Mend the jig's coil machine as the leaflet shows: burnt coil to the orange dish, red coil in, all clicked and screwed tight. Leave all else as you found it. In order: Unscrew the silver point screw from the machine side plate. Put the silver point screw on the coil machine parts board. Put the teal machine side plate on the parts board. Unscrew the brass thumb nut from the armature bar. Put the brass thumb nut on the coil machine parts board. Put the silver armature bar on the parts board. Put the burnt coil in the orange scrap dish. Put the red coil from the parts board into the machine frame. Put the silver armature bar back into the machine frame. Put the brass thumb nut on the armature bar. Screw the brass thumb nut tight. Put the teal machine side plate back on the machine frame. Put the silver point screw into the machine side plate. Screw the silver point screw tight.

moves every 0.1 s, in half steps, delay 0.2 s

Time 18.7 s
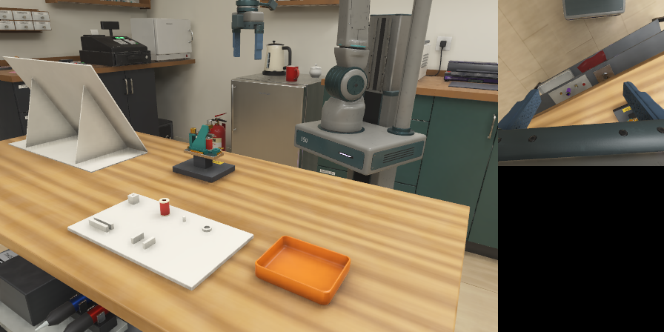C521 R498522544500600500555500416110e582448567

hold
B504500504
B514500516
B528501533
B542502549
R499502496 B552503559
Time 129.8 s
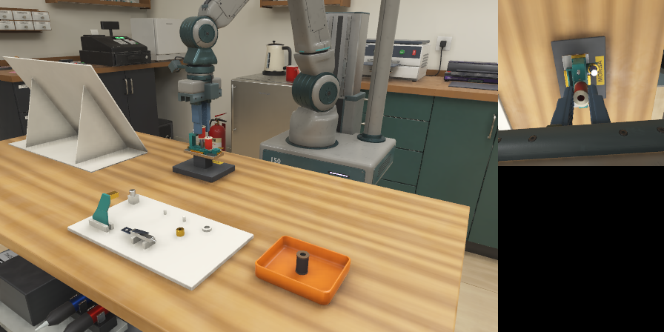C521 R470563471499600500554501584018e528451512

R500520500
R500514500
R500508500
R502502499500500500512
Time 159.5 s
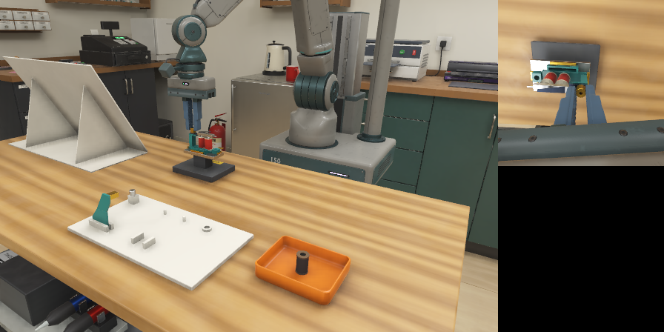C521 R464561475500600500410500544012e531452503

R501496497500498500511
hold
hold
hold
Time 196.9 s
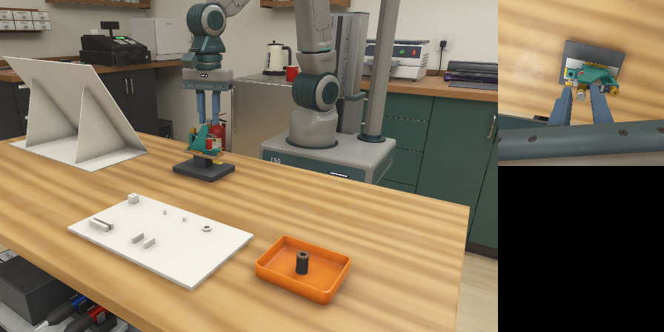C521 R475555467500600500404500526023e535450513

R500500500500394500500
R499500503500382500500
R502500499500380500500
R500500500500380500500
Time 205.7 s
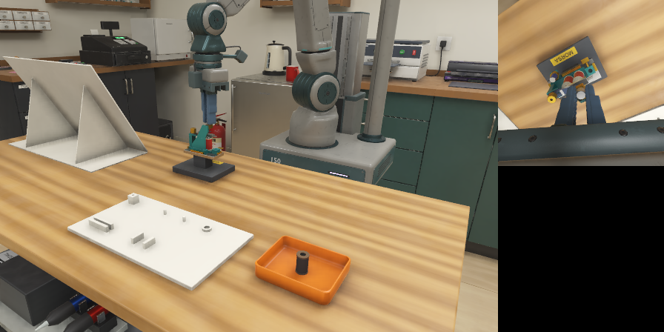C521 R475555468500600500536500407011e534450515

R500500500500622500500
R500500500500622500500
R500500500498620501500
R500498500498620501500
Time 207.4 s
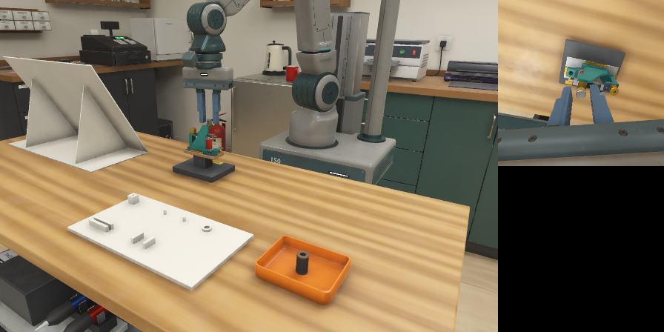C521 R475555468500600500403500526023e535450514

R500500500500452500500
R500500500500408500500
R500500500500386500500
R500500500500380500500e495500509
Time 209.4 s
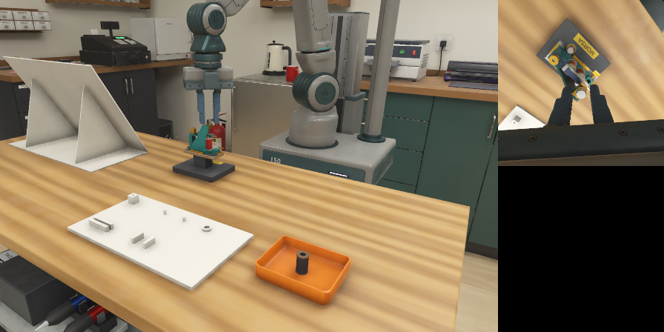C521 R475555467500600499592500539023e533450516

R500500500501430502500
hold
R500500500500496500500
R500500500500508500500
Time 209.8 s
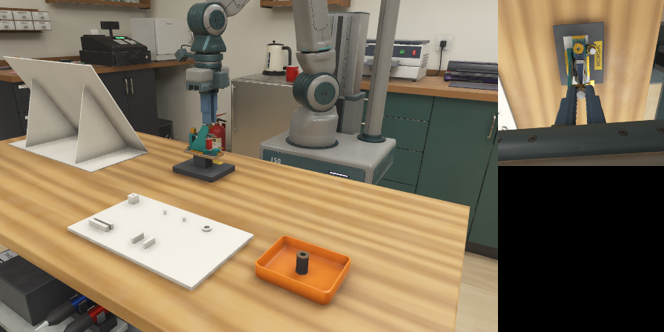C521 R475555468499600500550500587011e533450516

R500500500500550500500
R500500500498594501500
R500500500498616501500
R500500500500620500500
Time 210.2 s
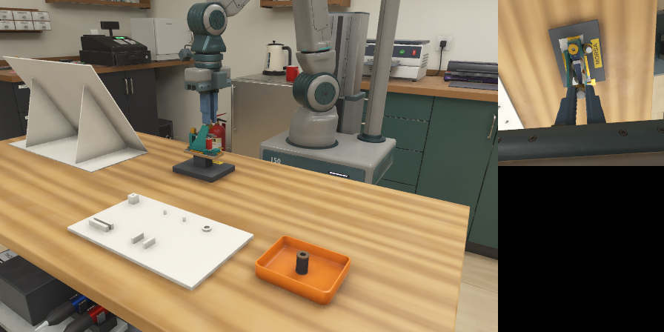C521 R475555468500600500569501572011e533450516

R500500500500620500500
R500500500500620500500
R500498500500622500500
R500498500500622500500e497500503
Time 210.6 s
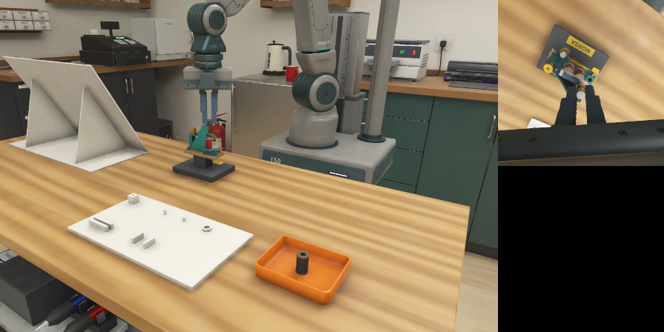C521 R475555468499600500598500481011e534450515

R500498500498620501500
R500498500498620501500
R500498500500620500500
R500498500500622500500
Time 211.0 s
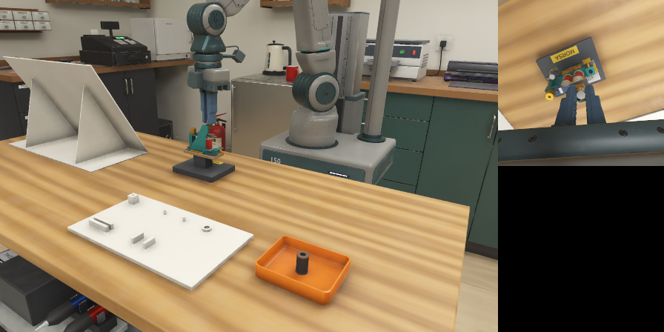C521 R475555468500600499556500417011e533450516

R500498500500622500500
R500498500500620500500
R500498500498620501500
R499498498498622501500
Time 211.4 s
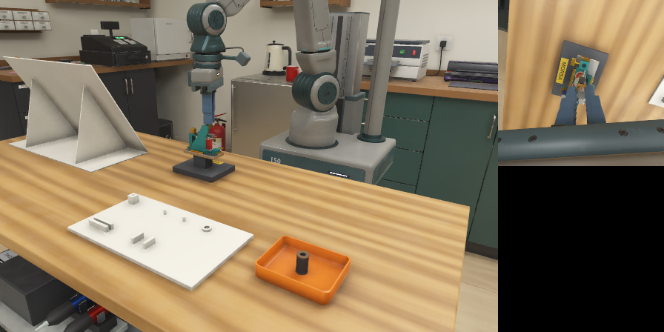C521 R475555468500600500471500404011e534450515

R499498498500622500500
R499498498500620500500
R499498498499620503500
R499498498499612503500
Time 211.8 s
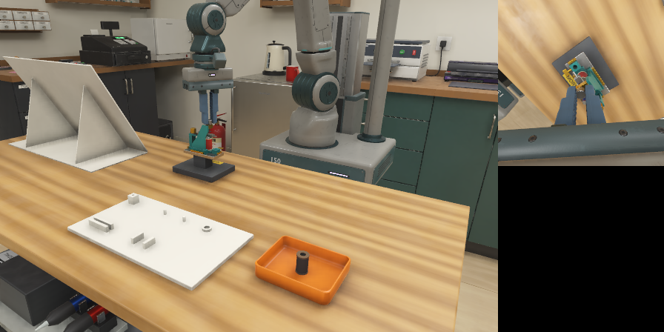C521 R475555468500600500407500463011e534450514

R499498498498570501500
hold
R499498498500504500500
hold
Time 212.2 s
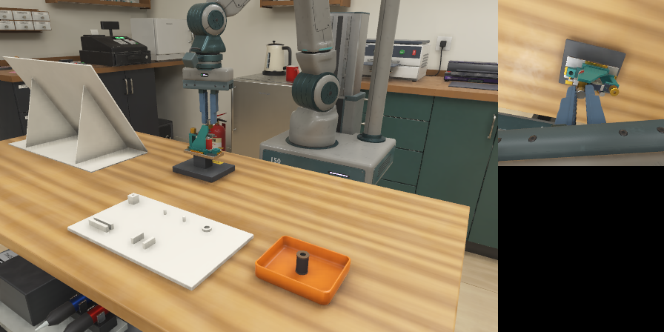C521 R475555468500600499403500526011e535450514

hold
R499498498499498503512
hold
R500500500500492500500
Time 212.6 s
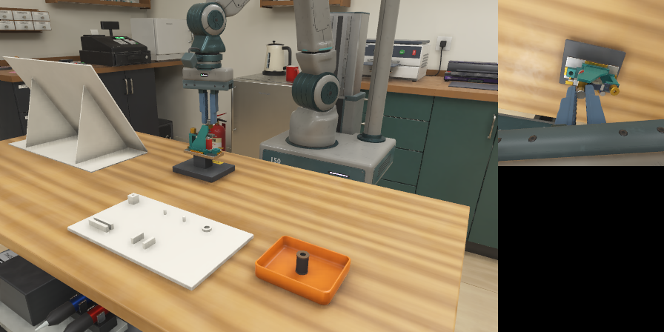C521 R475555468500600500404500527017e534450514

R501500502502452499500
R501500502500406500500
R500500500500384500500
R500500500500380500500
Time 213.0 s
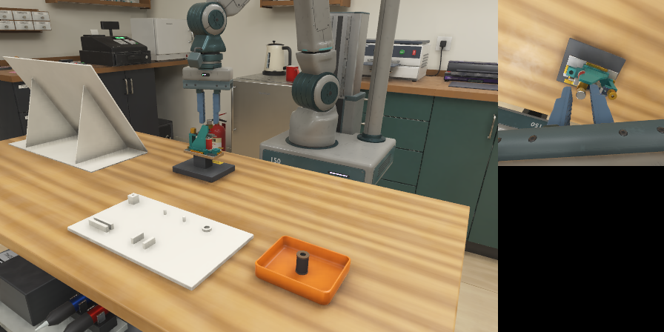C521 R475555467499600500400499503023e535450514

R500500500500380500500
R500500500500378500500
R500500500500378500500
R498500501502380499500
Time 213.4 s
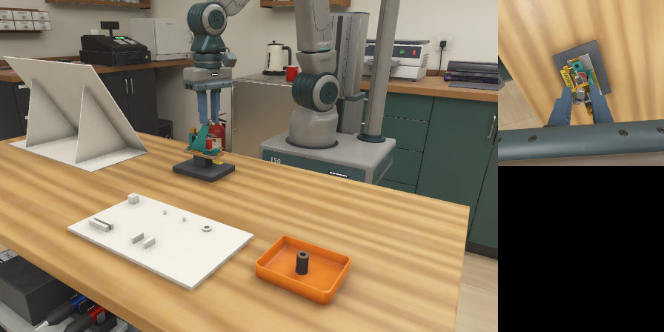C521 R475555467499600499435499424023e535450514

R500500500503380501500
R500500500500378500500
R500500500500378500500
R500500500500380500500e494500507
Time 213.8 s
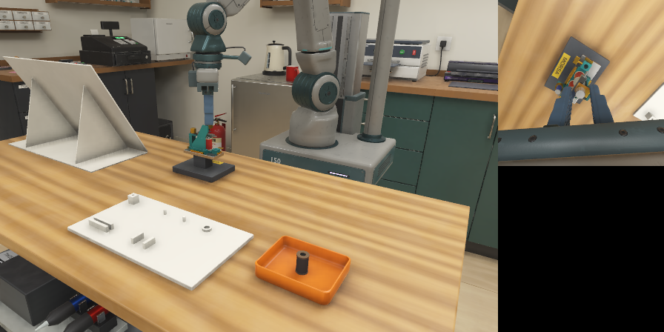C521 R475555467499600500518500402023e534450515

R500500500500380500500
R501500502500380500500
R502500499500378500500
R500500500501378502500
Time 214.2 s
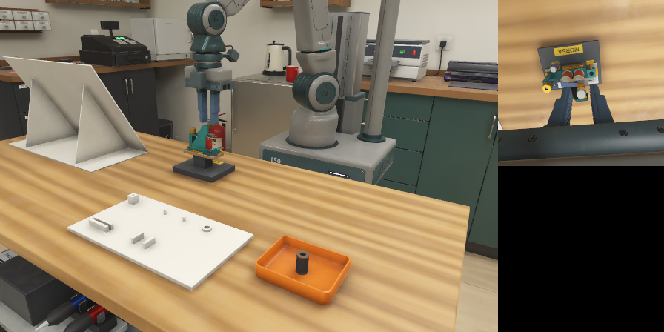C521 R475555468500600499593500463023e533450516

R498500501501380502500
R500500500502380499500
R500500500502380499500
R500500500500388500477
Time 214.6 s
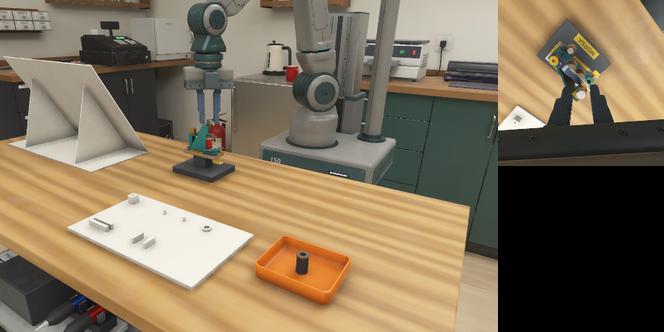C521 R475555468499600499592501539023e533450516

R500500500500430500500
R500500500500474500500
hold
R500500500500508500500
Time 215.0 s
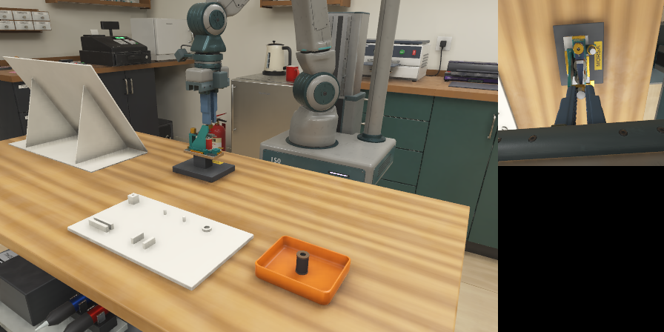C521 R475555468500600500550500587011e533450516

R500500500500550500500
R500500500500594500500
R499500498500616500500
R499500498500620500500
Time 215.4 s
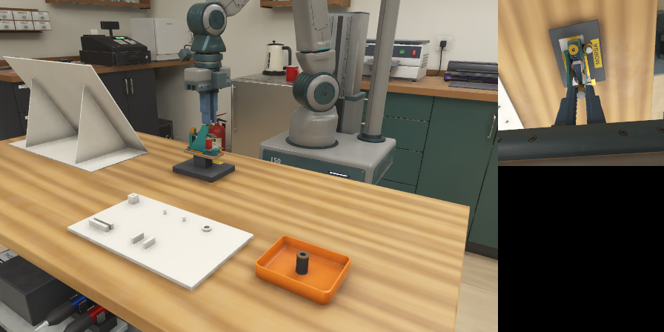C521 R475555468500600500569501572011e533450516

R499500498498620501500
R499500498498620501500
R499500498500620500500
R499498498500622500500
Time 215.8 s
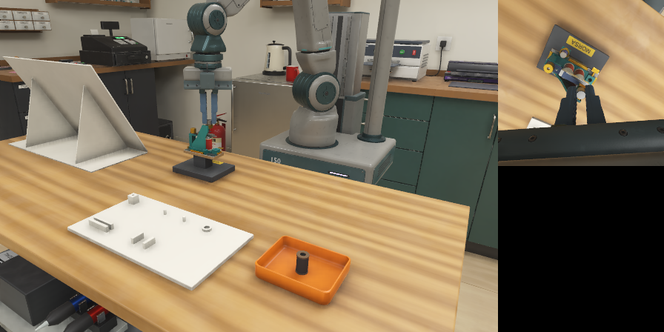C521 R475555468499600500598500481011e534450515

R499498498498622501500
R499498498498620501500
R499498498498620501500
R499498498500622500500
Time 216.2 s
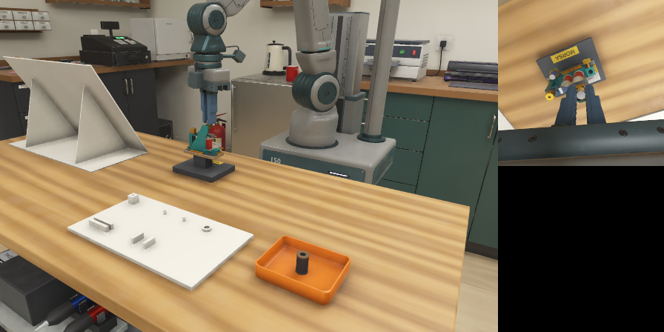C521 R475555468500600500556500417011e534450515

R499498498500622500500
R500498500498620501500
R500498500499620503500
R499498498500622500500
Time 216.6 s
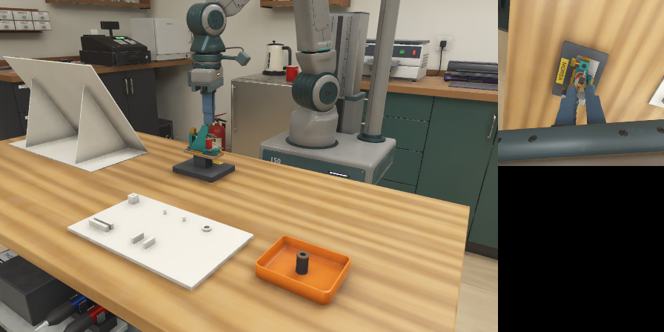C521 R475555468500600500471500404011e534450514

R499498498500622500500
R500498500498620501500
R500498500498620501500e501500506
R500498500500612500500
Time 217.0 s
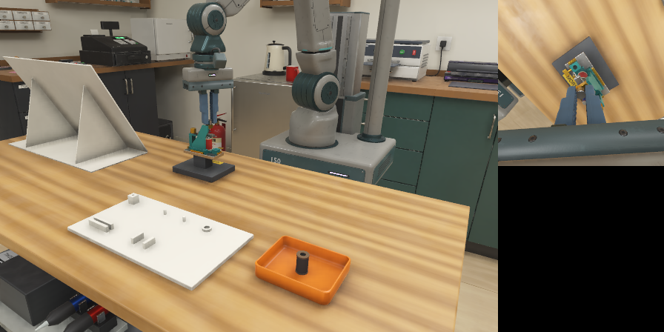C521 R475555468500600500407500463011e534450514

R500498500500570500500
hold
R500498500500504500500
hold
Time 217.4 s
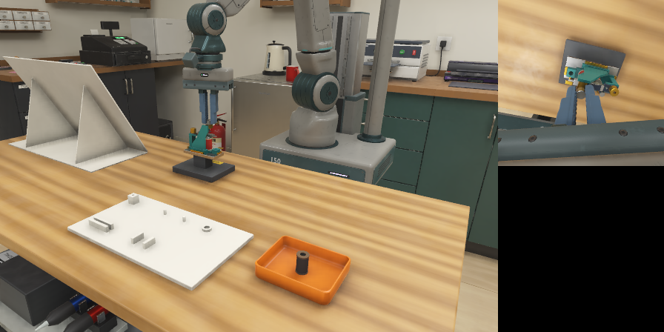C521 R475555468500600500403500526011e534450514

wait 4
R500496500
hold
hold
R500496500500500500512
hold
hold
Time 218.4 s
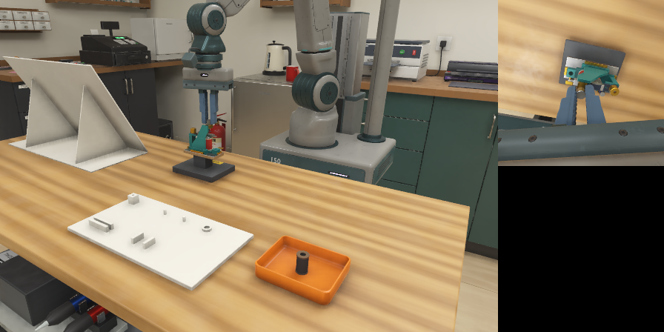C521 R475555468500600500403500526011e534450514

hold
R500500500500474500500
R500500500500428500500
R500500500500394500500
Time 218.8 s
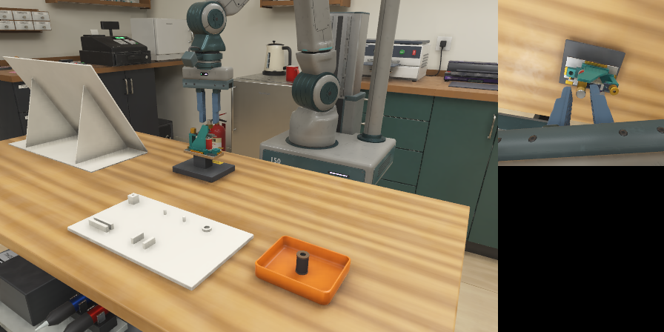C521 R475555468500600500403500524023e535450514

R500500500500382500500
R500500500500378500500
R500500500500378500500
R500500500500380500500
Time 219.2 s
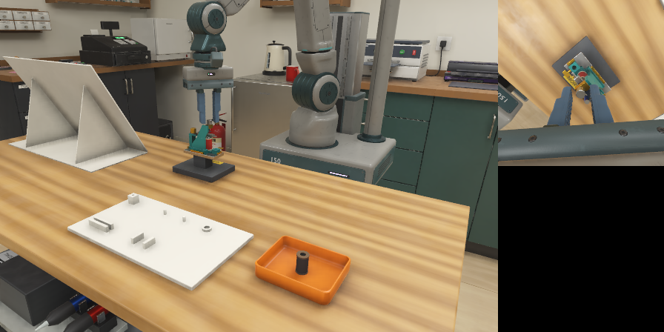C521 R475555468500600500413500450023e534450515

R500500500500380500500
R500500500500378500500
R500500500500378500500
R500500500500380500500
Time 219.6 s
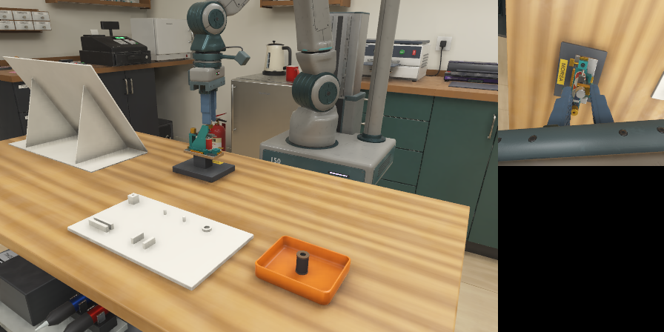C521 R475555467499600499485499401023e534450515

R500500500500380500500
R500500500500380500500
R500500500503378501500
R500500500501378502500
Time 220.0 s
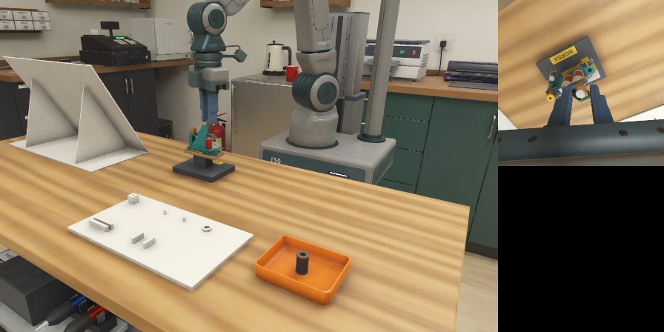C521 R475555467500600499567500426023e534450515

R500500500500380500500
R501500502500380500500
R500500500502378499500e493500508
R500500500500380500500
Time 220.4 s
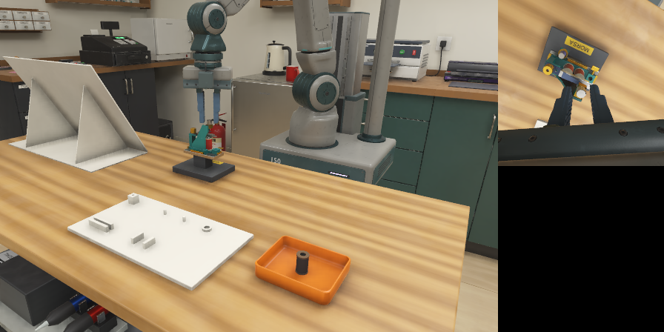C521 R475555468500600499600501506023e534450516

R498500501500382500500
R500500500500408500477
R500500500501454502500
hold
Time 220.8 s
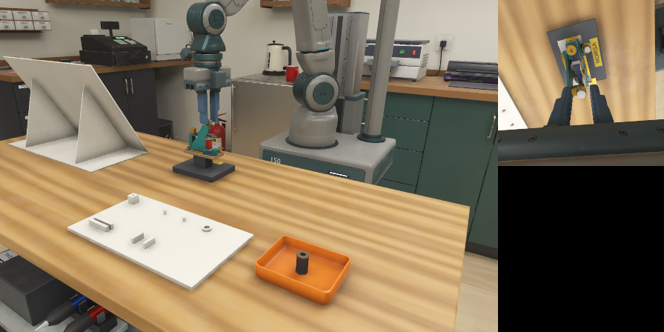C521 R475555468500600500560501580021e533450517

R500500500500498500500
R500500500500526500500
R500500500500574500500
R500500500500608500500
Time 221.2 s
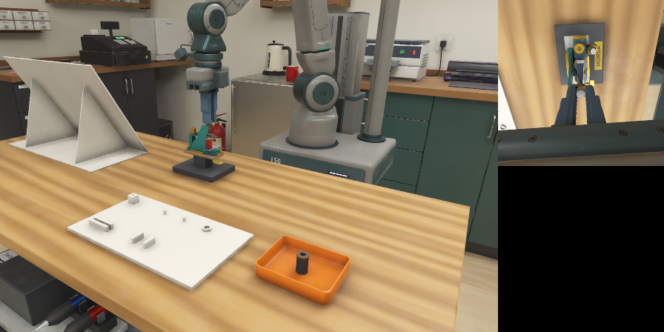C521 R475555468500600500551501586011e533450517

R500500500500618500500
R500500500500620500500
R500500500500620500500
R500500500500620500500
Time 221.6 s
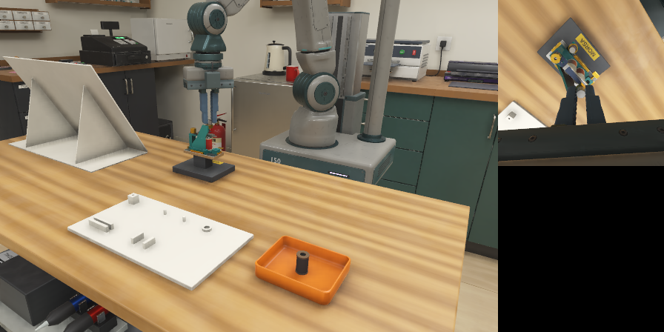C521 R475555468499600500599501514011e533450516

R500500500500622500500
R500500500498622501500
R500500500498620501500
R500500500500620500500
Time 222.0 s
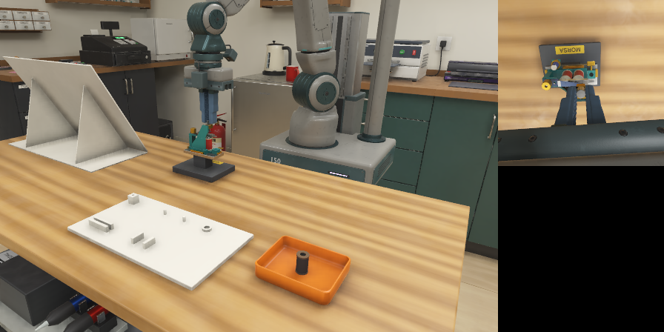C521 R475555468499600500580500440011e534450516

R500500500500622500500
R500500500498622501500
R500500500498620501500
R500500500500622500500
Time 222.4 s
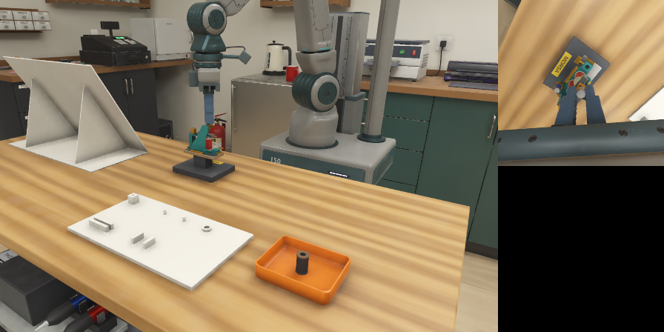C521 R475555468499600500504500400011e534450515

R499500498500622500500
R499500498498622501500
R500500500498622501500
R500500500498622501500
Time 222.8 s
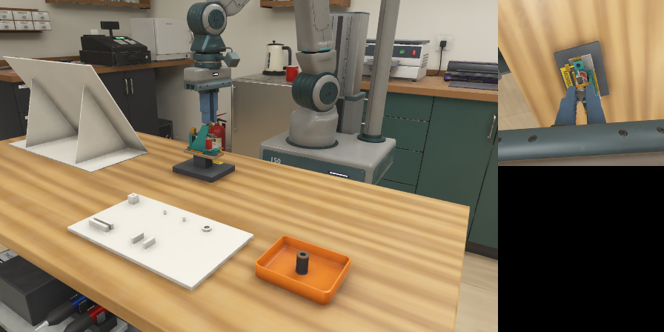C521 R475555468500600500425500434011e534450514

R500500500500622500500
R500500500500594500500
R500500500500548500500
hold
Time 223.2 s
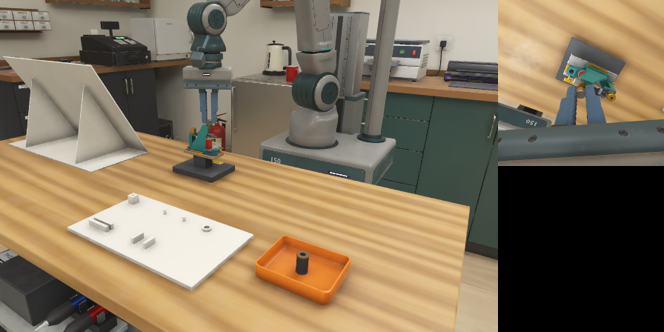C521 R475555468500600500401500514011e535450514

hold
hold
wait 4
R500500500500500500514
hold
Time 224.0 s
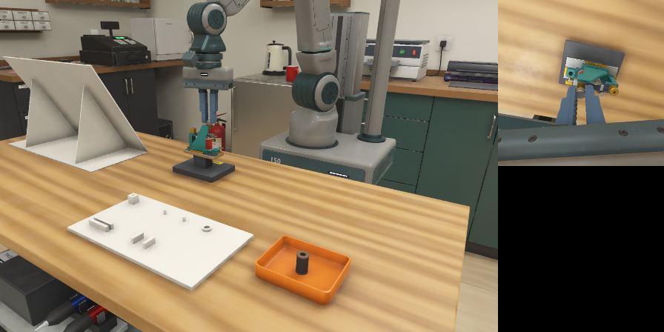C521 R475555468499600500403500526010e535450514

hold
R500500500
R500496500
R500486500
R500470500500500500536
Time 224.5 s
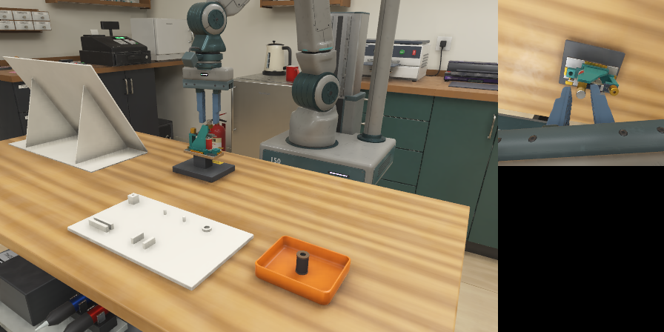C521 R475555468499600500403500526024e535450514

R500456500
R501444502
R501432502
R500424500
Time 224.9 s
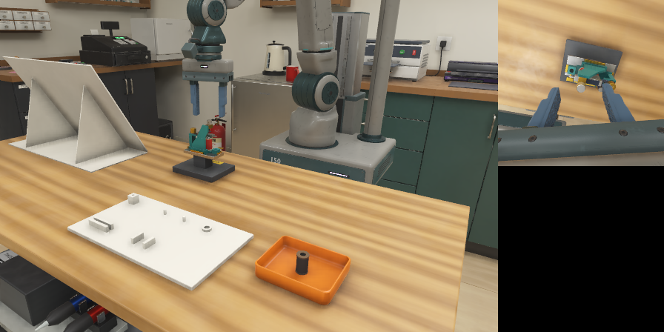C521 R475548468499600500403500526060e539449516

R500426500
R500438500
R500456500
R500476500
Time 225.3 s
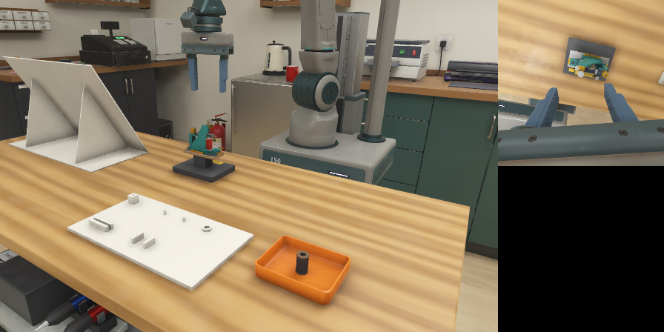C521 R476534468499600500403499526060e543448519

R500492500
hold
hold
hold
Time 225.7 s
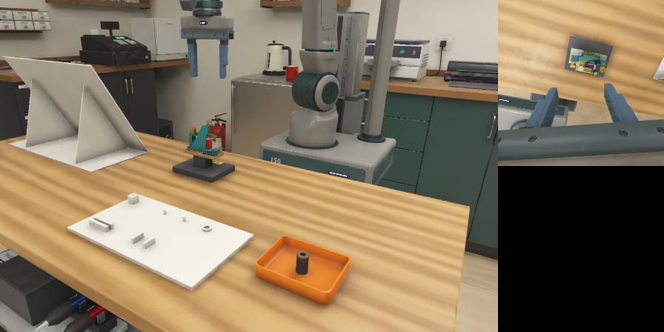C521 R476527468499600500403500526060e544448520

hold
hold
hold
hold
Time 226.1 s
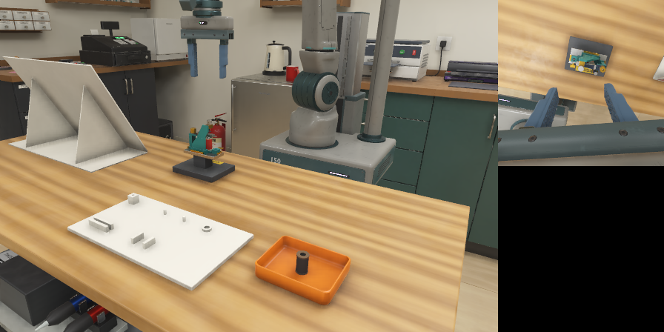C521 R476527468499600500403500526060e544448520

hold
hold
hold
hold
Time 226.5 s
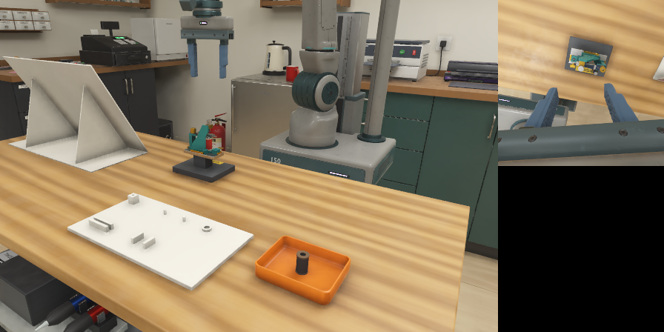C521 R476527468499600500403500526060e544448520

done
